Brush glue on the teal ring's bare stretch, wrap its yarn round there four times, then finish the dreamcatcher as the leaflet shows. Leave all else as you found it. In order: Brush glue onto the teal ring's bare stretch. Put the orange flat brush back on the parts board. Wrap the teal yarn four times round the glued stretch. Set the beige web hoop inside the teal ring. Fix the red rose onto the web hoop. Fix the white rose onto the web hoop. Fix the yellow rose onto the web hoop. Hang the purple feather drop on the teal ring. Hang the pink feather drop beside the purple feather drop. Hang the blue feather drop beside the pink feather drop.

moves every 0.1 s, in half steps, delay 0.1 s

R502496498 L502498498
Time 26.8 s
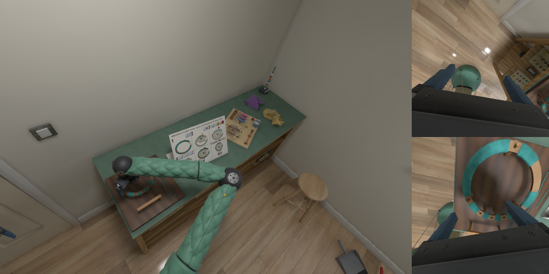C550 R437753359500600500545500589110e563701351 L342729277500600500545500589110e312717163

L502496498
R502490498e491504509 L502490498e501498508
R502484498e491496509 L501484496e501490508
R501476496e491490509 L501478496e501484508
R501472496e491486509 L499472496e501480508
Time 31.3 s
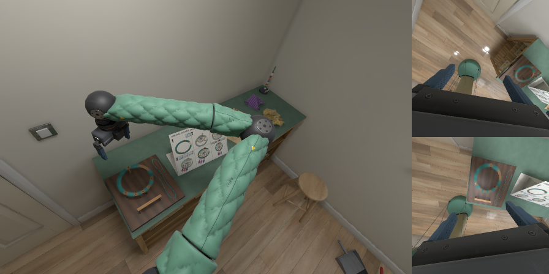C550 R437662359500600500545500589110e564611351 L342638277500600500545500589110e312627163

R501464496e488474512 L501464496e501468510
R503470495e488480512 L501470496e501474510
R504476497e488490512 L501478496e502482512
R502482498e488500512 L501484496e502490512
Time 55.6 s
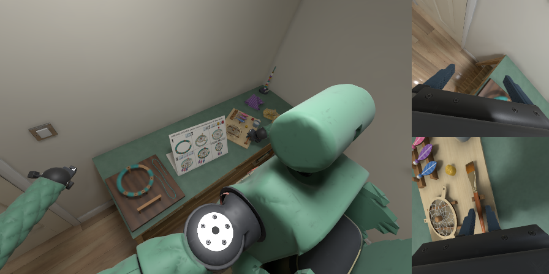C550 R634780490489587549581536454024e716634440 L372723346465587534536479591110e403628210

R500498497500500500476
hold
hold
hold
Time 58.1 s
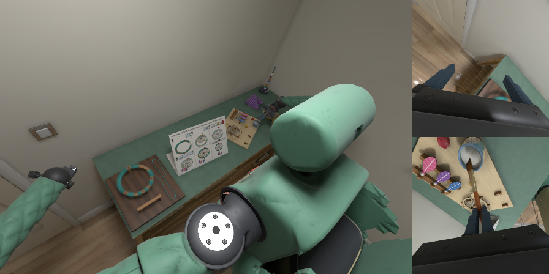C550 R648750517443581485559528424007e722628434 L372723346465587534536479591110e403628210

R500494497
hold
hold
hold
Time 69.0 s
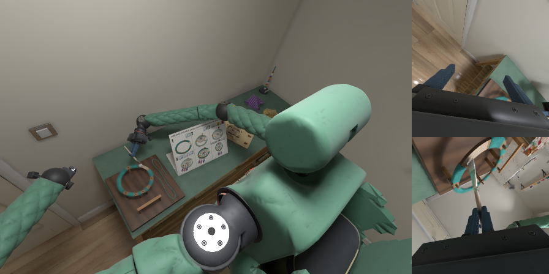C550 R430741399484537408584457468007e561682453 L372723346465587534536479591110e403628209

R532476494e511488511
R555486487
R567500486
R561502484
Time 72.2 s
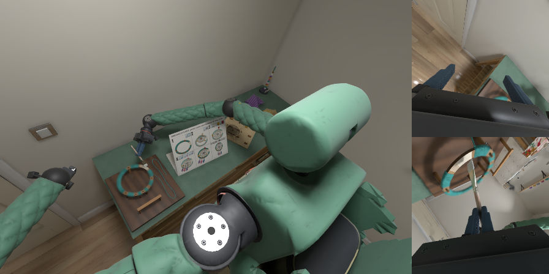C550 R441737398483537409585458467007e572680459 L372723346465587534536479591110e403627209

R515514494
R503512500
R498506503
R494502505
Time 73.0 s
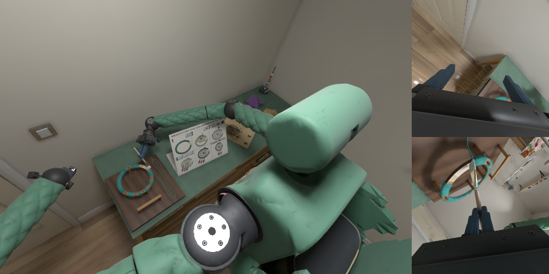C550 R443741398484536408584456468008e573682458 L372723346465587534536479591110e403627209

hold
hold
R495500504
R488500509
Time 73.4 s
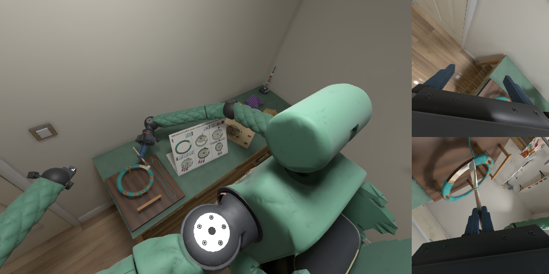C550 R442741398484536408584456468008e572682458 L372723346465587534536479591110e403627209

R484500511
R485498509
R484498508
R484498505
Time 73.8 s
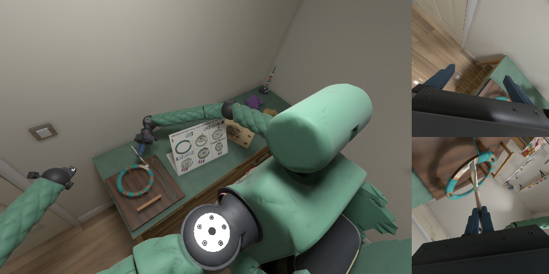C550 R439741400484536408584456468008e569682457 L372723346465587534536479591110e403627209

R485498503e468498486
R485498503e468498486
R483500502
R483500502
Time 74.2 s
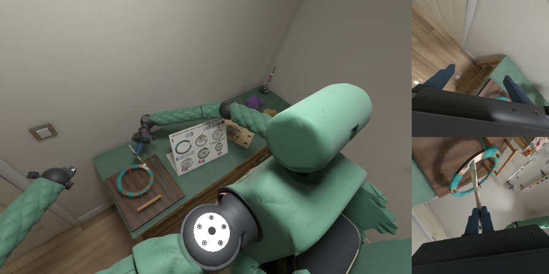C550 R435741401484536408584457468008e566681456 L372723346465587534536479591110e403627210

R483498502
R485498503
R485496503
R486492502
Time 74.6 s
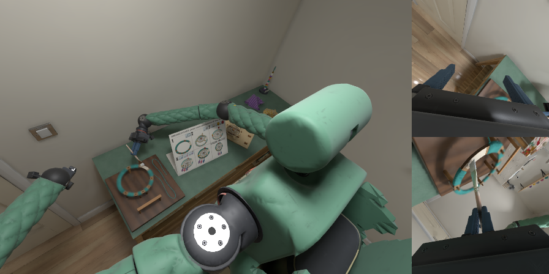C550 R432741401484536408584456468008e562681454 L372723346465587534536479591110e403627209

R493480500
R500472500
R504476501
hold
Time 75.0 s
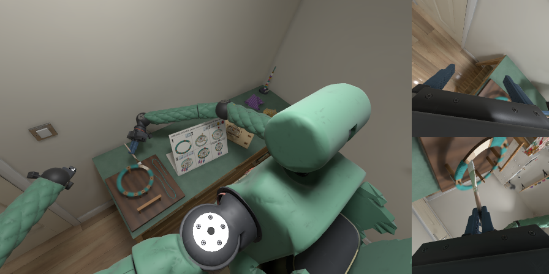C550 R429738402483537409584458467007e561680454 L372723346465587534536479591110e403627209

hold
hold
hold
hold
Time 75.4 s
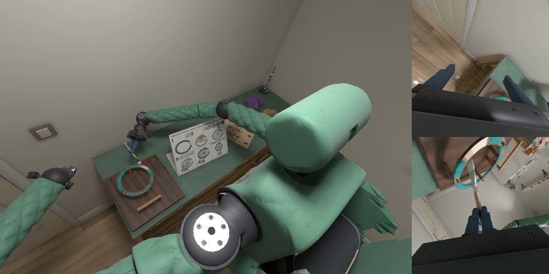C550 R429737402483537409585458467007e561680454 L372723346465587534536479591110e403627209

R529500495504498498500
R552504492508496496500e516486515
R548508494507496498500
R528514494
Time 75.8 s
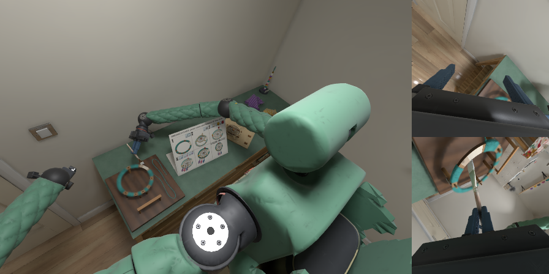C550 R434738401485540410584458467007e565678457 L372723346465587534536479591110e403627209

R510514497
R499508502
R493504502
R490504503
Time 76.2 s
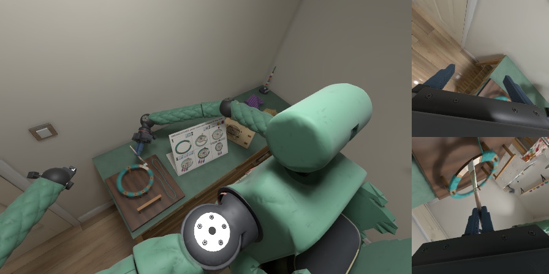C550 R437741400486541410584457468007e566679457 L372723346465587534536479591110e403627209

R488502503
R485500503
R483500502
R483500502
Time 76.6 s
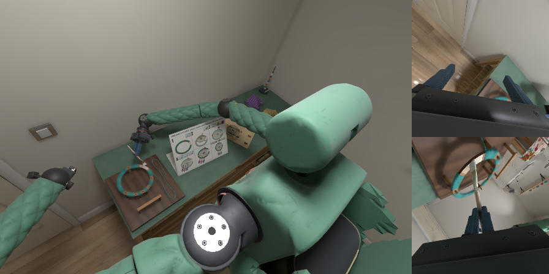C550 R434741401487540409584456468008e563679455 L372723346465587534536479591110e403627210

R484500501
R484498501
R484496501
R487492500
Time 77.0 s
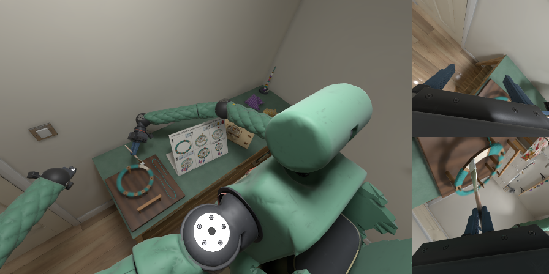C550 R431741402487540409584456468008e559679453 L372723346465587534536479591110e403627210

R496482499
R501472498
R504476501
hold
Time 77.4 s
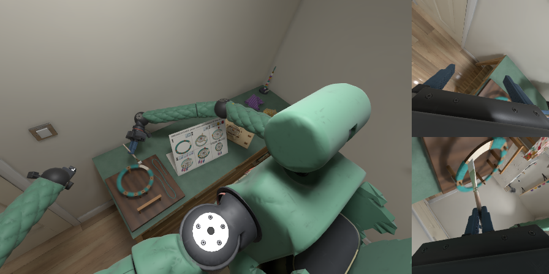C550 R429738402486541410585458467007e559678454 L372723346465587534536479591110e403627209

hold
hold
R510464493e491480505
R523432483503500500500
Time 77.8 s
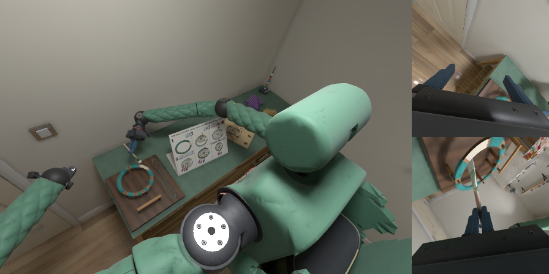C550 R429737402486541410585458468007e559677454 L372723346465587534536479591110e403627209

R543418470
R561422456503500500500
R571426454504500501500
R579430457507500500500e549456535
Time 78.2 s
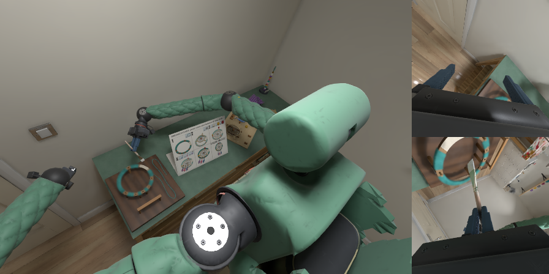C550 R437723395486543411584458466007e568669462 L372723346465587534536479591110e403627209

R591448474510500500500e555450537
R602462493516500499500
R609478509518500499500
R612490518520500500500
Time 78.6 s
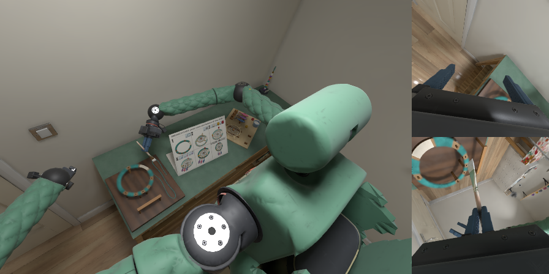C550 R455711390485551415584462462007e583657472 L372723346465587534536479591110e403628209

R610500527521500499500e576448526
R608506533523500500500e574444522
R608510540524500498500
R607514542524500498500
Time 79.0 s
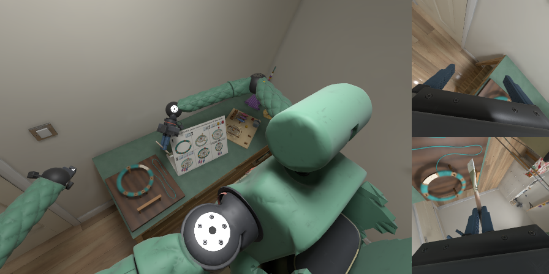C550 R479711395484563424584469455007e604644479 L372723346465587534536479591110e403627209

R605514543524500498500
R607516545524500498500e585460505
R605516543523500500500e581462499
R604516545526502500500
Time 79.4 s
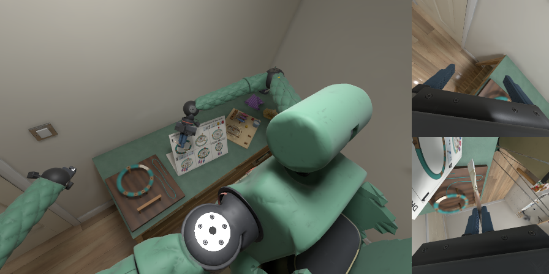C550 R501714404484576437583476450007e624635481 L372723346465587534536479591110e403627209

R607516545526502500500
R607514545524500498500
R604514545524500498500e587482481
R604516545524502498500e588480477
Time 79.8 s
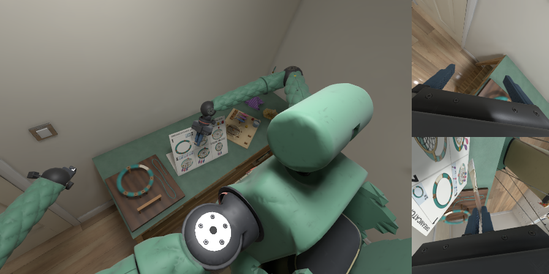C550 R524718414483586452583486446007e647628478 L372723346465587534536479591110e403627209

R601516545523502500500e590488471
R600518547523500500500e594494466
R602522551524500498500e595498462
R601524552524502498500e589500457
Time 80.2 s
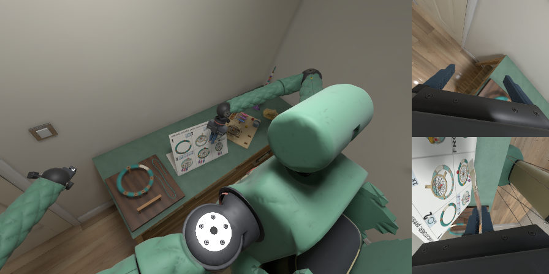C550 R546722424482593468582496443007e670625471 L372723346465587534536479591110e403627210

R598526556526502500500e593508451
R594526555526500500500e586504450
R594532558524502498500e580506448
R593532559523502500500e576506445
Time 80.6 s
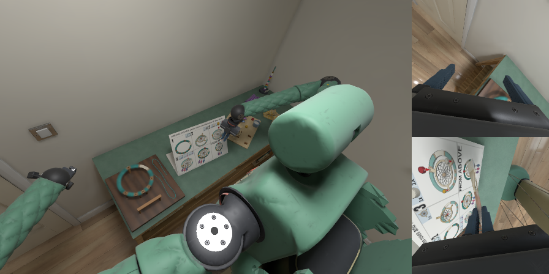C550 R567728436482597486582507443007e693626460 L372723346465587534536479591110e403628210

R589534561523502500500
R586534562524502498500
R587540564524502498500
R583540566524500501500
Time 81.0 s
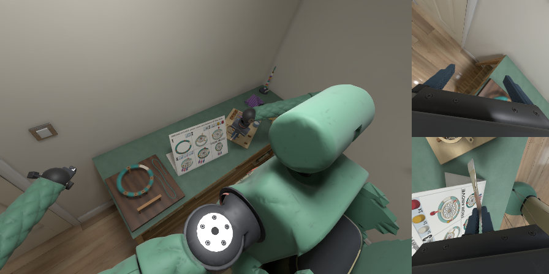C550 R586736450482598503581516444007e710628446 L372723346465587534536479591110e403628210

R580540567524500501500
R578540565523502500500
R580542567523502500500
R580542567524502498500
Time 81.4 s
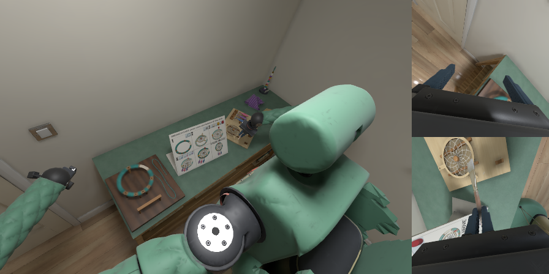C550 R604745465482596520581526447007e721629435 L372723346465587534536479591110e403628210

R582542568526502500500
R580540567524502501500
R576542561523502500500
R572546558520502500500
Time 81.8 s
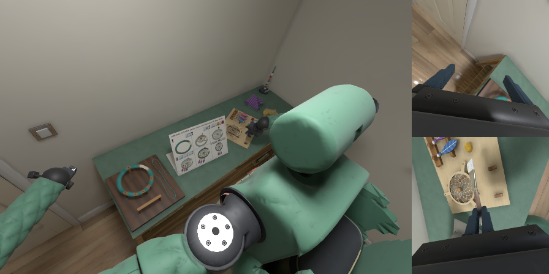C550 R621755480483591537580535451007e727628428 L372723346465587534536479591110e403628210

R550550543516502499500
R530554526510500500500
R516558512506500499500
R504560501
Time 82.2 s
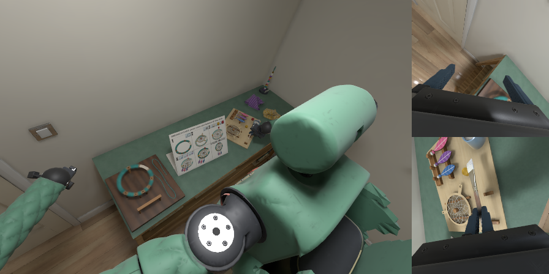C550 R633766490483586547580540455007e725629431 L372723346465587534536479591110e403628210

R500548497
R501532496
R501522496e482518514
R501516498500500500514
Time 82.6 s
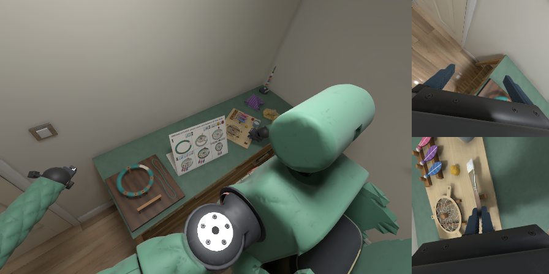C550 R633778490483586548580540455007e719632438 L372723346465587534536479591110e403628210

R502514497500500500513
hold
hold
hold
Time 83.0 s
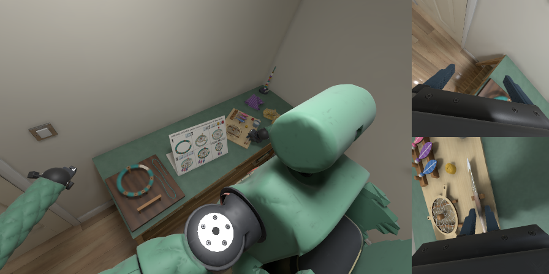C550 R634780490483586548580541455020e717634438 L372723346465587534536479591110e403627210

hold
R504498498
R506496495
R509494495
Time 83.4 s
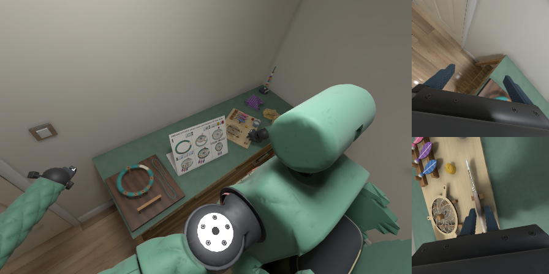C550 R634780490483586548580541455020e718634438 L372723346465587534536479591110e403628210

R506494495
R506492495
hold
R502494497
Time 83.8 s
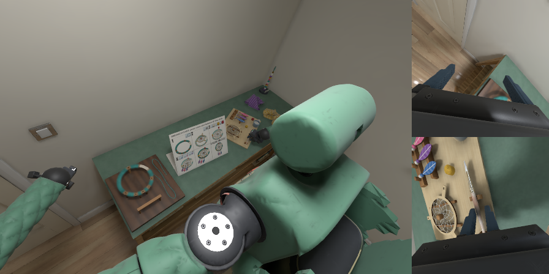C550 R635779489483586548580540455020e719633437 L372723346465587534536479591110e403628210

hold
hold
R501498498
hold
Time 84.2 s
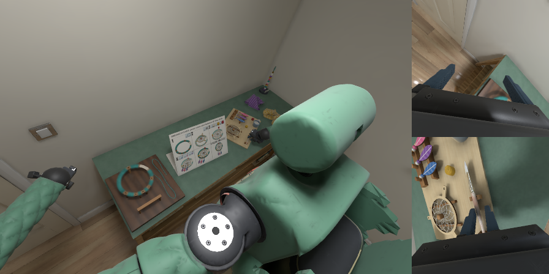C550 R635779489483586548580540455020e719633437 L372723346465587534536479591110e403628210

hold
R500498497
R498498496
hold
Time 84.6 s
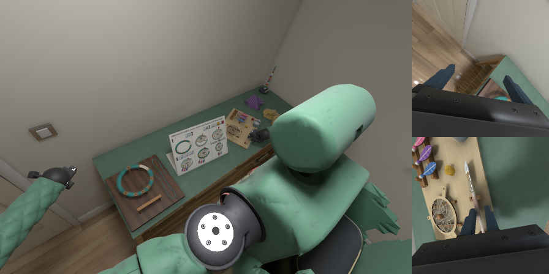C550 R635779489483586548580540455020e719633437 L372723346465587534536479591110e403628210

hold
hold
hold
hold
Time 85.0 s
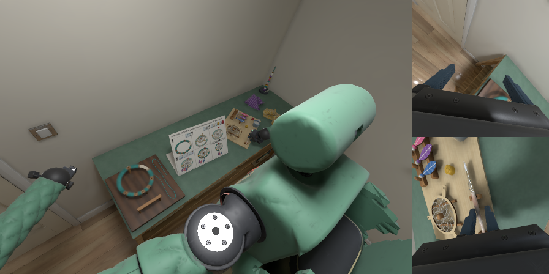C550 R635779489483586548580540455020e719633437 L372723346465587534536479591110e403628210

R505496496
R506496495
R506494495
R505494496
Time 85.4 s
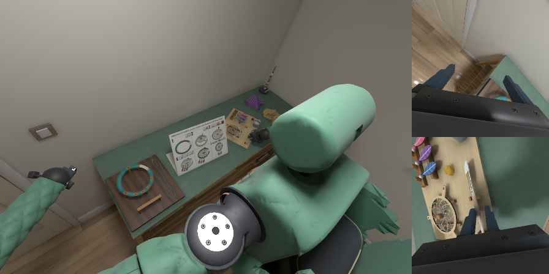C550 R636779488483586548580541455021e720633436 L372723346465587534536479591110e403628210

hold
R502498497
hold
hold
